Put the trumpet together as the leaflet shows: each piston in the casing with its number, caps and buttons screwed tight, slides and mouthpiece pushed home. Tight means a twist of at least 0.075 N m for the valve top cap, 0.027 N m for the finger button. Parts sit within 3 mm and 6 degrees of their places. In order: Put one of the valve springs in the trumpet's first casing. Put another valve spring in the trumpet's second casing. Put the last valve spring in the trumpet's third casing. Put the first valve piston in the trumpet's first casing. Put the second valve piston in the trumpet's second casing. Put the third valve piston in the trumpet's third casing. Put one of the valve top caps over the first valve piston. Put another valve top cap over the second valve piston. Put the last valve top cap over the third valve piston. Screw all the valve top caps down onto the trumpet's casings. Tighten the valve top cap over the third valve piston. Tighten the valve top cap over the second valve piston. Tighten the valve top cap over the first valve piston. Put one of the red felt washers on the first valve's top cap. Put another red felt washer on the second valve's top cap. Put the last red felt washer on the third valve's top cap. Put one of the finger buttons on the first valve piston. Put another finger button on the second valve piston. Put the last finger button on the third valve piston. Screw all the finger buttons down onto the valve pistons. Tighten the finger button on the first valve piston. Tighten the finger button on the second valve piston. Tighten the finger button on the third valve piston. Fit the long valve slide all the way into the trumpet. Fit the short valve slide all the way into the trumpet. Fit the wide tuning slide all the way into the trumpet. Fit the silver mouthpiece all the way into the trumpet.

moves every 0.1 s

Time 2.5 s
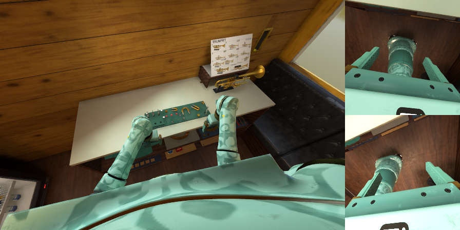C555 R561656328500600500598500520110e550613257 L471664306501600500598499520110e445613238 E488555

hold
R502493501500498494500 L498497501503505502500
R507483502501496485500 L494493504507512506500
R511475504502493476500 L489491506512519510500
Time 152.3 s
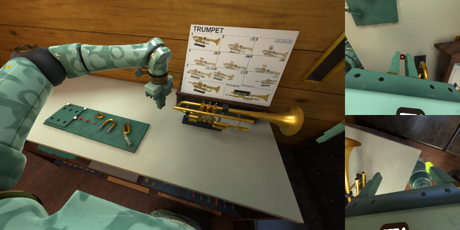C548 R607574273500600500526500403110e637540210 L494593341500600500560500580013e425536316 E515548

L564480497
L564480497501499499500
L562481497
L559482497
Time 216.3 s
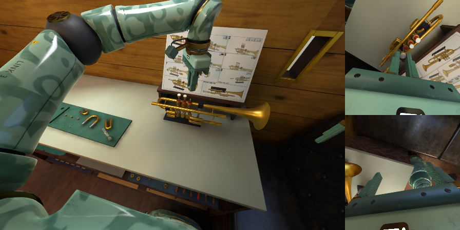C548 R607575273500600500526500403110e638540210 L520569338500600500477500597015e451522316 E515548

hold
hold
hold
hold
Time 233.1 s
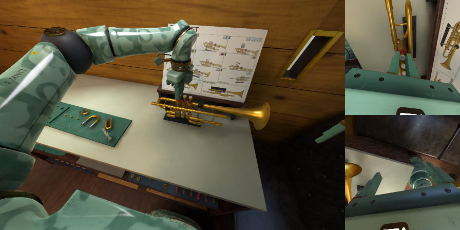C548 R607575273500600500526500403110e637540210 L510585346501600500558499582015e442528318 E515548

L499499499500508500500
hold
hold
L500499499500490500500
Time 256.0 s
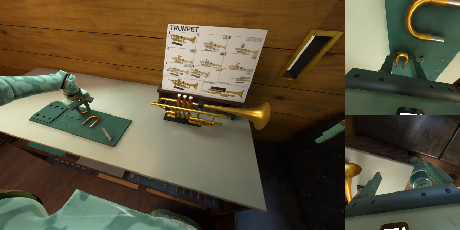C548 R607575273500600500526500403110e637540210 L377628366483598511453502412037e385544293 E515548

L508476500502506496500
L515480500504513492500
L523487499508521486500
L530493498510527482500
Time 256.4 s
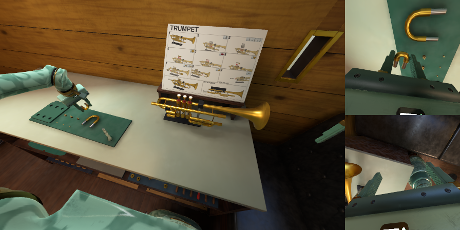C548 R607575273500600500526500403110e637540210 L385619365501598521435517426037e379541286 E515548

L535494497513530482500
L538494496516531484500
L540493495518530485500
L543493494520530486500
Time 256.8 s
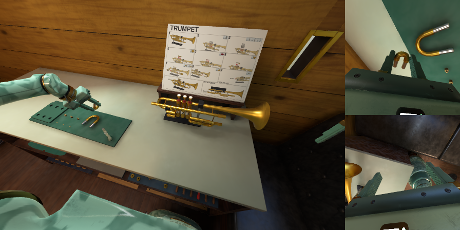C548 R607575273500600500526500403110e637540210 L399617364531589533418543462037e373543277 E515548

L545493493522529488500
L547493493524528490500
L550494492526526493500
L552495491527525495500
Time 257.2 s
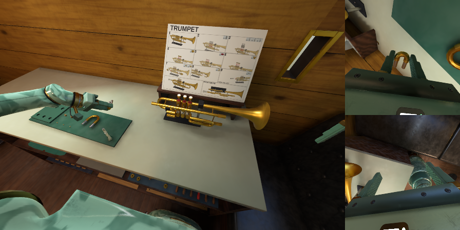C548 R607575273500600500526500403110e637540210 L422614360561567543421558521037e372545273 E515548

L555496491528524499500
L557497492530522503500
L558499491531519507500
L555501490531516511500
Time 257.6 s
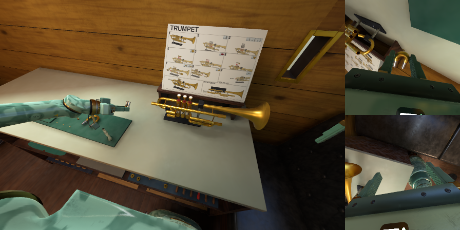C548 R607575273500600500526500403110e637540210 L446613356571551548432533565037e373548275 E515548

L549502489531513515500
L543502489531510517500
L535500488530507518500e507508510
L530499486530505519500e508509510
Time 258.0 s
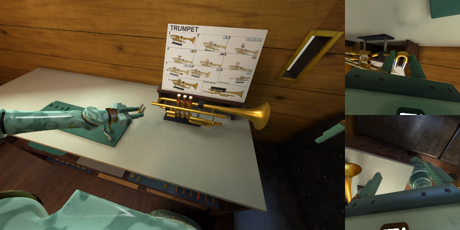C548 R607575273500600500526500403110e637540210 L463614351566544561440482578037e376552280 E515548

L525500486530504521500
L521500486530503521500
L518498487531503521500
L516495489531503522500
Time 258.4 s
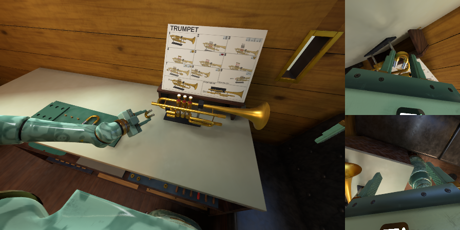C548 R607575273500600500526500403110e637540210 L471614346558534575454438563037e380558284 E515548

L515493491530501522500
L515490492530500522500
L514486495531498522500
L514485497530497521500
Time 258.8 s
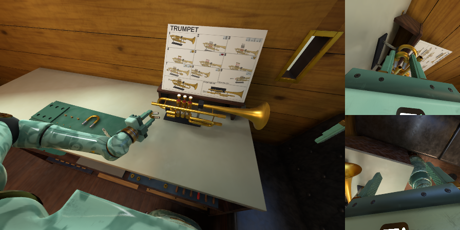C548 R607575273500600500526500403110e637540210 L478608343548511587485403521037e387566289 E515548

L514488501524497517500
L514493506517498512500
L513499511509499506500
L510504513
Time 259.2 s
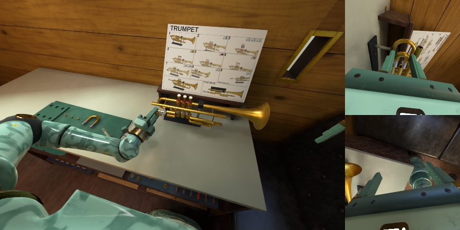C548 R607575273500600500526500403110e637540210 L484607346545499589499400499037e395572294 E515548

L506504508
hold
L500499500
hold
hold
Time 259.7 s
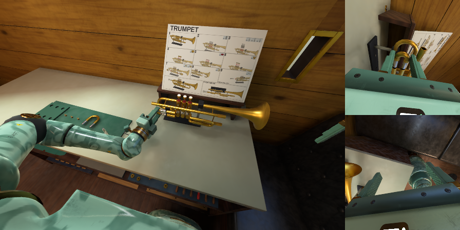C548 R607575273500600500526500403110e637540210 L485607347545499589499400500037e396573295 E515548

hold
hold
L499500499
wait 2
L500499500
hold
L500499500501501499500
L501500501
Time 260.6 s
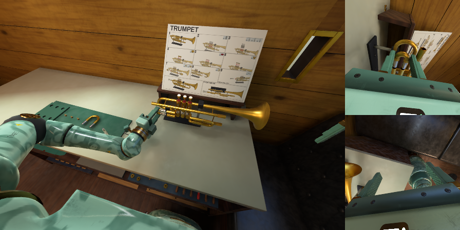C548 R607575273500600500526500403110e637540210 L485607347545499589499400499037e396573295 E515548

L501501502501501499500
hold
hold
hold
L501499498500500499500
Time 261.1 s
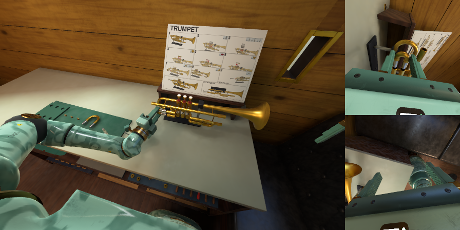C548 R607575273500600500526500403110e637540210 L486608348546497589498400498037e397573295 E515548

L502499498
L503499498
L504499498e504500504
L504500498
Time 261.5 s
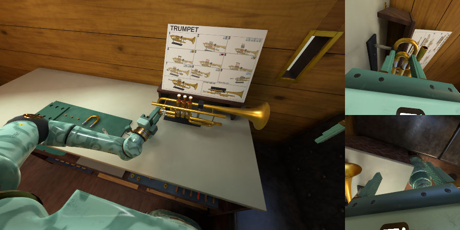C548 R607575273500600500526500403110e637540210 L487607347546497589497400498037e397573295 E515548

L504500499
hold
hold
hold
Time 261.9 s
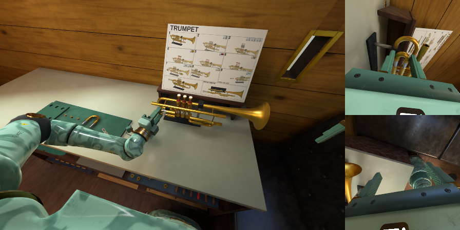C548 R607575273500600500526500403110e637540210 L488607347546497589497400498037e398573296 E515548

L505499498
L511499497
L512499497
L511499497
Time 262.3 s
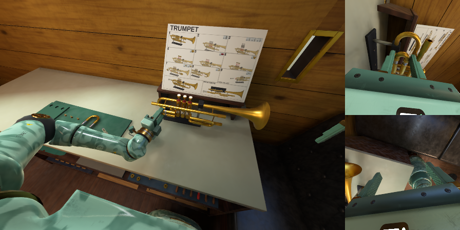C548 R607575273500600500526500403110e637540210 L491607346546497589497400498037e401575297 E515548

L509499497
L507499498
L504499498
hold
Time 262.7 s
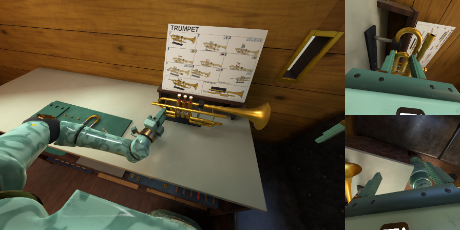C548 R607575273500600500526500403110e638540210 L494607345545497589497400498037e403577297 E515548

hold
hold
L502499499
L501500499500501499510
L501500499500500500509
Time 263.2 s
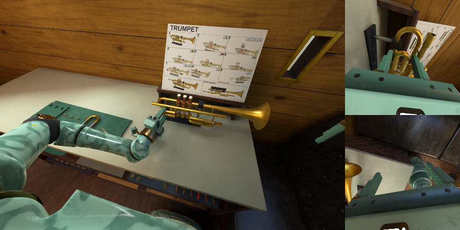C548 R607575273500600500526500403110e637540210 L494607345546497589497400498047e403577297 E515548

L499500498500500500500
L495499491
L490500485498500498500
L486503484491501491500
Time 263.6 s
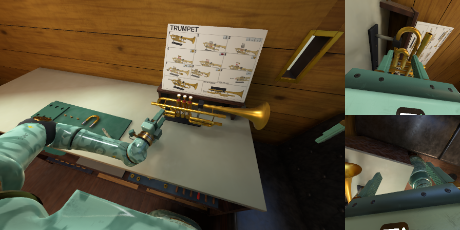C548 R607575273500600500526500403110e637540210 L491607341546499589494400501046e401577295 E515548

L485505488483502482500
L483506492477503475500
L482507495474503472500e476483488
L483506498473502472500
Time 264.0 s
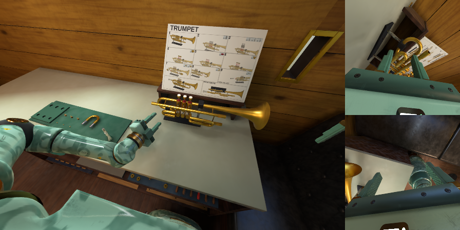C548 R607575273500600500526500403110e638540210 L484610338551511585460415535046e391572290 E515548

L483505500472500473500
L484504503471500474500
L484504505471499474532
L484503507470498475500
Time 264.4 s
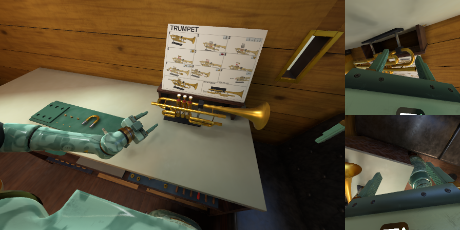C548 R607575273500600500526500403110e637540210 L478612339558524578437453561066e382565284 E515548

L485501509470497476500
L485500511470496477500
L484500512469496477500
L483499512468495478500
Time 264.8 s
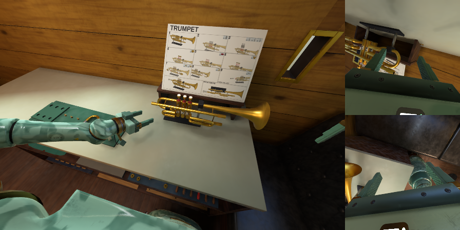C548 R607575273500600500526500403110e637540210 L470613345566537565426516566078e377558280 E515548

L482499511468494479500
L481498510467494479500
L479498510467493479500
L475497510468490480500
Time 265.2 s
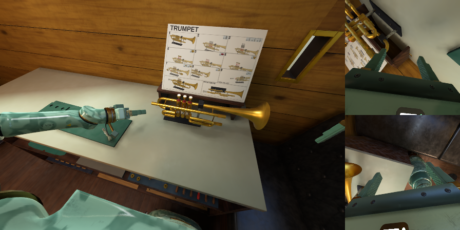C548 R607575273500600500526500403110e637540210 L461612350573545552434565537078e375553277 E515548

L472498508469488481500
L470498507469486483500
L468498507469485484500
L467498506469483485500
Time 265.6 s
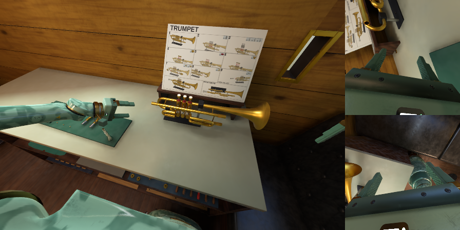C548 R607575273500600500526500403110e637540210 L450611353575548546449586495078e373548275 E515548

L466500505469481487500
L466500504469480489500
L465501503469478491500
L466501502470477493500
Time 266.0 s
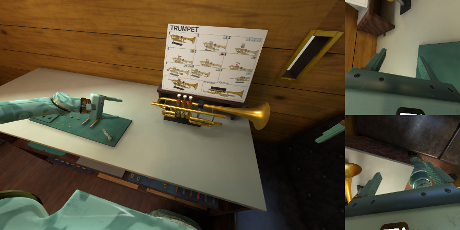C548 R607575273500600500526500403110e637540210 L433611355569558543476575438078e371545272 E515548

L467501502471476494500
L468502501472475496500
L468502500472473497500
L469501498473472498500
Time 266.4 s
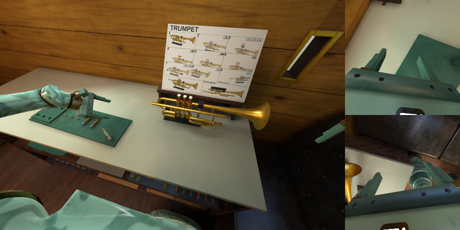C548 R607575273500600500526500403110e637540210 L419612355557572540510542410078e370543269 E515548

L469501497474471500500
L470502496475469502500
L471502496477467503500
L473501495479467504500
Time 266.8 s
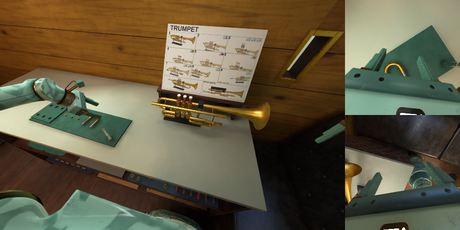C548 R607575273500600500526500403110e637540210 L406613354537586534552511415078e369543268 E515548

L473501494480467506500
L475501493481466507500
L478502493484466507500
L482506494487472507500
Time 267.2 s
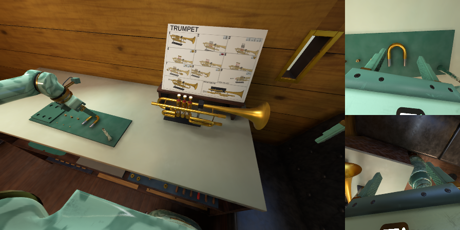C548 R607575273500600500526500403110e637540210 L395614351514596523586499449078e370542269 E515548

L487512495490479506500
L493519496494488503500
L498522498
L500514499
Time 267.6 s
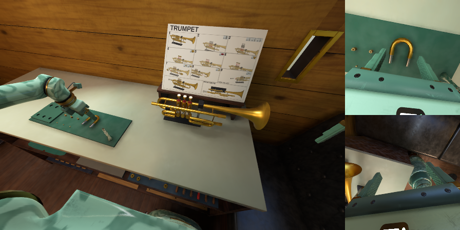C548 R607575273500600500526500403110e637540210 L393621350508598517593499463078e371543273 E515548

hold
hold
hold
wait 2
L499506502500501500500
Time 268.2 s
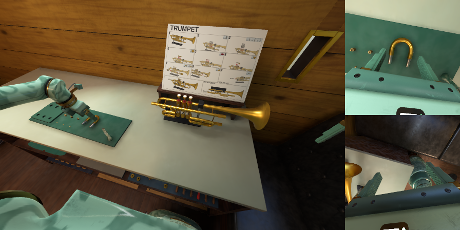C548 R607575273500600500526500403110e637540210 L393622350508598517593499462078e372544273 E515548

L499512503500502501500
L500513502
L500510500
L500509499
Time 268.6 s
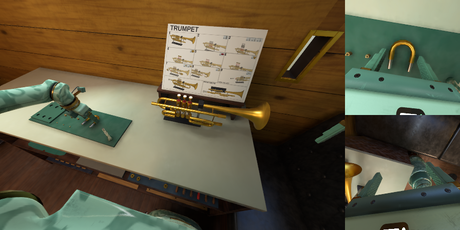C548 R607575273500600500526500403110e637540210 L393628351507598517592500461078e373545276 E515548

L500508499
L499504500
L499501500500500500481
hold
